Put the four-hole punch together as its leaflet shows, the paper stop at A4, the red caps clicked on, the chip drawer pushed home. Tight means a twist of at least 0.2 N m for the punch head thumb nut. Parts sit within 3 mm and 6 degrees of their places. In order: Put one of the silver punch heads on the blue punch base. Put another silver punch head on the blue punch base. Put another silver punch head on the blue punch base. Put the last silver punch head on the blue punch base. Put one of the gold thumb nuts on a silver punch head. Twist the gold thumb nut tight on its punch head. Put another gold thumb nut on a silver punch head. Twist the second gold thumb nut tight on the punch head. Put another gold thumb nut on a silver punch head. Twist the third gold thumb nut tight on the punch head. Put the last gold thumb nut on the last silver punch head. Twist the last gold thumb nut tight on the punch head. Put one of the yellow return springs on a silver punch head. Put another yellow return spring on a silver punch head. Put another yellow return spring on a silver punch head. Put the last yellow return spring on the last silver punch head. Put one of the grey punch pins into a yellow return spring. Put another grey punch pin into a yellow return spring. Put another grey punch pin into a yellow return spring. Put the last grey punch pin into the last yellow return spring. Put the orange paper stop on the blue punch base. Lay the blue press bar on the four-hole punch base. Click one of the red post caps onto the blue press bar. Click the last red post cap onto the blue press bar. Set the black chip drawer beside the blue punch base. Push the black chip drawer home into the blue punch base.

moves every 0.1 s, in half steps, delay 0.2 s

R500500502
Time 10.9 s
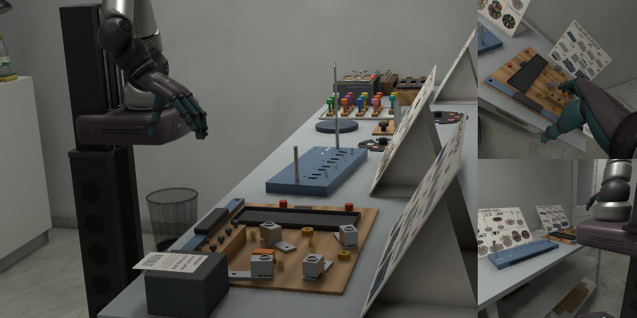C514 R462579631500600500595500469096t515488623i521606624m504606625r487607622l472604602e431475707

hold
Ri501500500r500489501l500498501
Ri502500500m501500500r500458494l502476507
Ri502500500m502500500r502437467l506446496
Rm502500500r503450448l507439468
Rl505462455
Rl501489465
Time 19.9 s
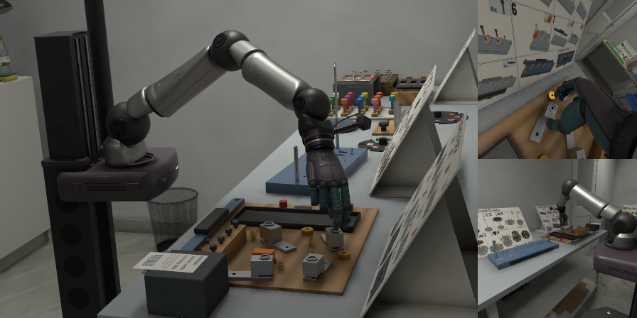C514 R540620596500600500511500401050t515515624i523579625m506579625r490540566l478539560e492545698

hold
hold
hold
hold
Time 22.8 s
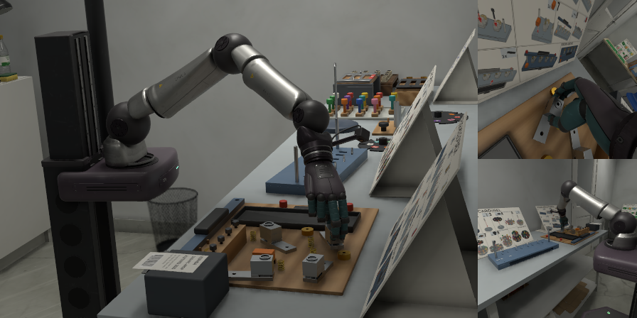C514 R539625596500600500511500401034t515523624i524572625m507572625r490540561l479540555e493546698

R496368558500442500500
R494398578500420500500l500500498
R496436591500406500500t504529490m499486495r499501499l500501498
R494466597500398500500
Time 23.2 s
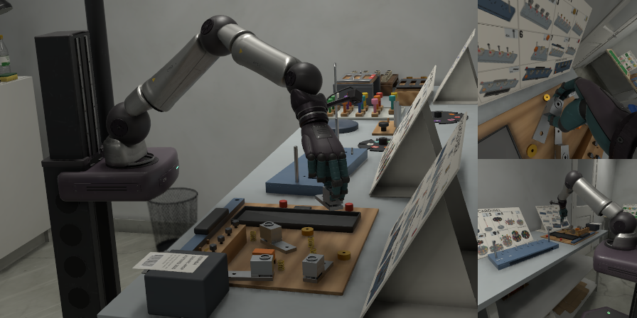C514 R539604601500600500527500404034t515523624i523572625m507572625r491541558l479541553e484533700

R496482599500396498500e393440472
R495490601500396498500r500501499
R497494602500396498500
R497496602500394500500
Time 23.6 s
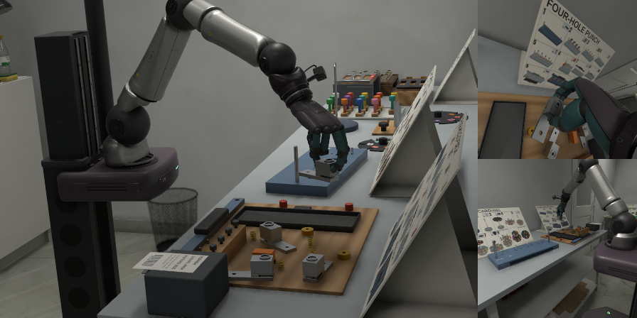C514 R539597616499600500573500432034t516523624i523572625m506572625r490542557l478542551e465518699

R496496599500394500500
R496496599502396498500
R496498599502396498500t501528491
R496498599502396498500
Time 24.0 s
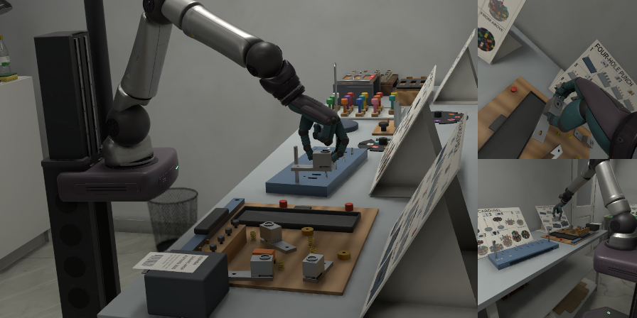C514 R538596632499600499599500485034t516523624i523573625m506572625r490542556l478542551e453515694

R496498599502396500500
R496500599502396500500
R496498599502396502500
R495500601502396502500
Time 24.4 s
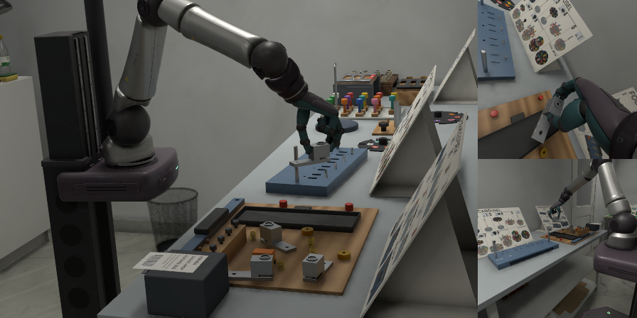C514 R538596649501600499590500543034t516523624i523572625m506572625r490542556l478542551e451516689

R495498601502396502500
R495500601504396503500
R494498599502396502500
R494500599502396502500
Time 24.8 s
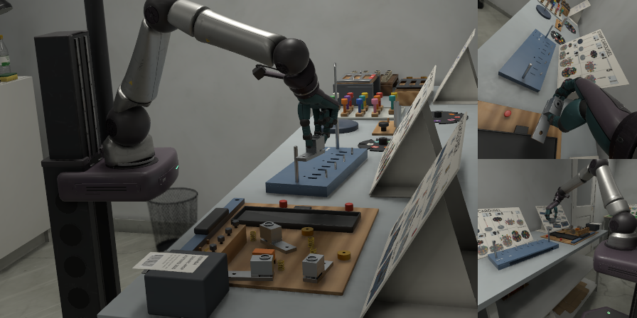C514 R538596665501600499550501587034t516523624i523572625m506572625r490542556l478542551e456519686

R494498599502396500500e556524518
R496498599502396500500
R496498599500396500500
R496498599500396502500
